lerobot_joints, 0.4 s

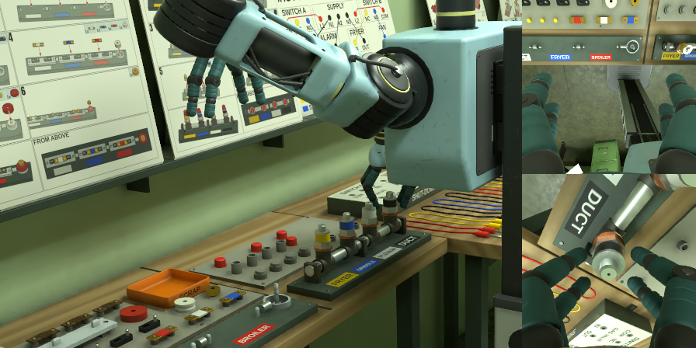R joints 42 83 -61 125 69 -78 6, 370 -340 90, 5 -6 -100, 79 61 0, 43, tips 18 -29 131, 19 30 131, -19 29 131, -19 -29 131. L joints 142 56 -110 118 -54 98 -30, 359 202 388, 0 0 -100, 0 -100 0, 112, tips 19 66 131, 19 -66 131, -19 -66 131, -19 66 131. Torso joints 737. Base. Camera -544 1279 597, 60 -77 -23, -79 -60 -5
{"right_j1.pos": 41.6, "right_j2.pos": 82.8, "right_j3.pos": -60.9, "right_j4.pos": 125.0, "right_j5.pos": 69.5, "right_j6.pos": -77.9, "right_j7.pos": 5.8, "right_grip.pos": 39, "right_thumb_x.pos": 18.3, "right_thumb_y.pos": -29.5, "right_thumb_z.pos": 131.0, "right_index_x.pos": 18.6, "right_index_y.pos": 29.8, "right_index_z.pos": 131.1, "right_middle_x.pos": -18.6, "right_middle_y.pos": 28.8, "right_middle_z.pos": 130.6, "right_ring_x.pos": -18.6, "right_ring_y.pos": -29.1, "right_ring_z.pos": 131.1, "left_j1.pos": 142.1, "left_j2.pos": 55.9, "left_j3.pos": -110.4, "left_j4.pos": 118.1, "left_j5.pos": -54.2, "left_j6.pos": 98.2, "left_j7.pos": -30.3, "left_grip.pos": 100, "left_thumb_x.pos": 18.6, "left_thumb_y.pos": 66.1, "left_thumb_z.pos": 131.0, "left_index_x.pos": 18.6, "left_index_y.pos": -66.1, "left_index_z.pos": 131.0, "left_middle_x.pos": -18.6, "left_middle_y.pos": -66.1, "left_middle_z.pos": 131.0, "left_ring_x.pos": -18.6, "left_ring_y.pos": 66.1, "left_ring_z.pos": 131.0, "t1.pos": 736.8, "forward.pos": 0.0, "left.pos": 0.0, "turn_left.pos": 0.0}

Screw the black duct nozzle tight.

{"right_j1.pos": 46.8, "right_j2.pos": 82.9, "right_j3.pos": -66.9, "right_j4.pos": 124.7, "right_j5.pos": 71.3, "right_j6.pos": -72.5, "right_j7.pos": -54.3, "right_grip.pos": 39, "right_thumb_x.pos": 18.3, "right_thumb_y.pos": -29.5, "right_thumb_z.pos": 130.9, "right_index_x.pos": 18.6, "right_index_y.pos": 30.2, "right_index_z.pos": 131.5, "right_middle_x.pos": -18.6, "right_middle_y.pos": 29.0, "right_middle_z.pos": 130.7, "right_ring_x.pos": -18.6, "right_ring_y.pos": -29.4, "right_ring_z.pos": 131.2, "left_j1.pos": 142.1, "left_j2.pos": 55.9, "left_j3.pos": -110.4, "left_j4.pos": 118.2, "left_j5.pos": -54.3, "left_j6.pos": 98.2, "left_j7.pos": -30.3, "left_grip.pos": 100, "left_thumb_x.pos": 18.6, "left_thumb_y.pos": 66.1, "left_thumb_z.pos": 131.0, "left_index_x.pos": 18.6, "left_index_y.pos": -66.1, "left_index_z.pos": 131.1, "left_middle_x.pos": -18.6, "left_middle_y.pos": -66.1, "left_middle_z.pos": 131.1, "left_ring_x.pos": -18.6, "left_ring_y.pos": 66.2, "left_ring_z.pos": 131.0, "t1.pos": 737.0, "forward.pos": 0.0, "left.pos": 0.0, "turn_left.pos": 0.0}
